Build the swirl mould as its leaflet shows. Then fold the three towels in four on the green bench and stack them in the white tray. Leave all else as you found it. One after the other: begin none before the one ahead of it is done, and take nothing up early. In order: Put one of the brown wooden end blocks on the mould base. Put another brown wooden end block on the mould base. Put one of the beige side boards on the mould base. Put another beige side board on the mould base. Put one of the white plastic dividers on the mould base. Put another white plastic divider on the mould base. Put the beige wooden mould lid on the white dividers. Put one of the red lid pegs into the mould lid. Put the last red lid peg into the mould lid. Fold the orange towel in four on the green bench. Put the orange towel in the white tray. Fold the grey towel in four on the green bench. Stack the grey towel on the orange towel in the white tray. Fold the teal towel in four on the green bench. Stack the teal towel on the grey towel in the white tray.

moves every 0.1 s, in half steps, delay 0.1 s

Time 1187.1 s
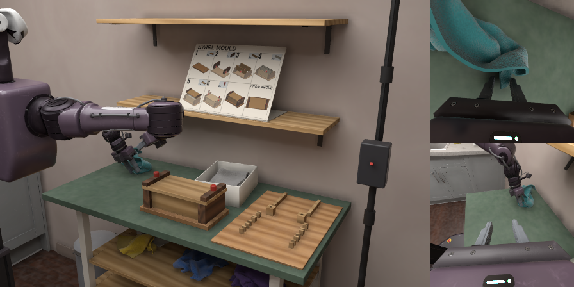C517 R428623628444558559566489574043e464566510 L403679700542590511579469447034e319586648

L502502495498500499496
L503502493
L503502493500500500495
L506502492
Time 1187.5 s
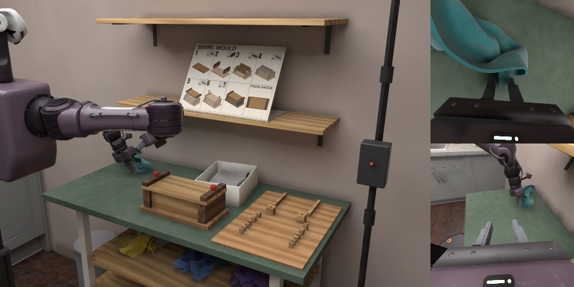C517 R428623628444558559566489574043e464566510 L404679699542590511580469448026e320586647

L505500493499500497495
hold
L500500496501500498496
L502500495
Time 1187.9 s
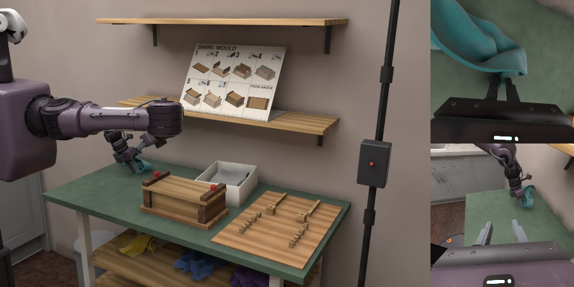C517 R428623628444558559566489574043e464566510 L405680698542590511580469448016e321586647

L502500496500500500496
L500500496
L500498496500500500497
L500500496
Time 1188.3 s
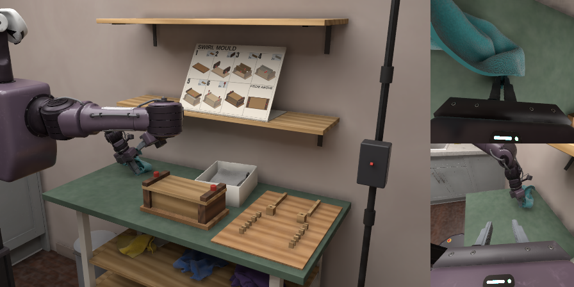C517 R428623628444558559566489574043e464566510 L406680698542590511579469448007e322586646

hold
hold
hold
L497500497500500500490
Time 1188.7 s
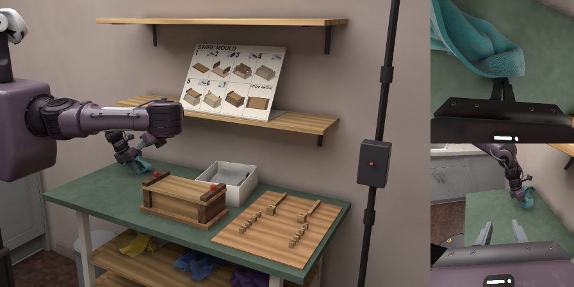C517 R428623628444558559566489574043e464566510 L407680698542590511579469448003e323587646

hold
hold
hold
hold
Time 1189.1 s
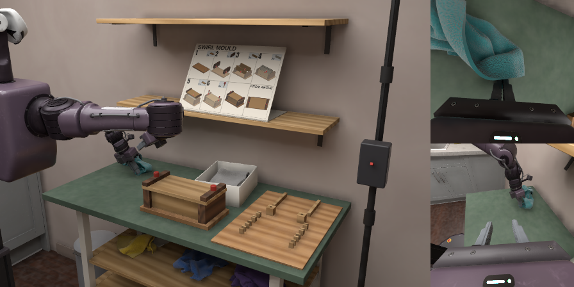C517 R428623628444558559566489574043e464566510 L407680698542590511579469448003e323586646

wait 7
L495498496
L489486491502502501500
L481470483507504503500
L472452475510508507500
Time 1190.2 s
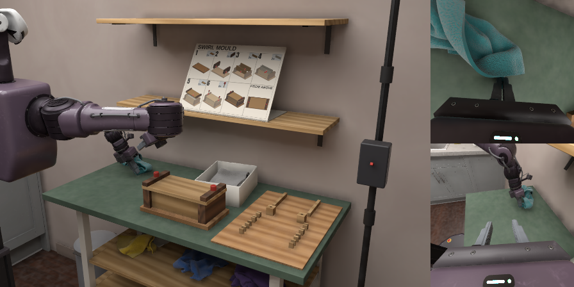C517 R428623628444558559566489574043e464566510 L406678696541590512579471446003e321585647

L467442466511512509500
L464440462513518515500
L463446460513522519500
L461452459513522521500
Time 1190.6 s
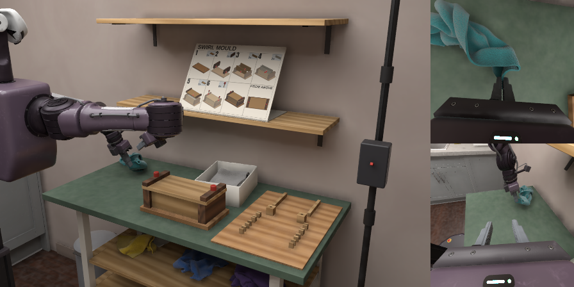C517 R428623628444558559566489574043e464566510 L399666689535592517574483435003e309575652

L459454460511522520500
L458454462511524520500
L459454464513524521500
L462452468509526519500
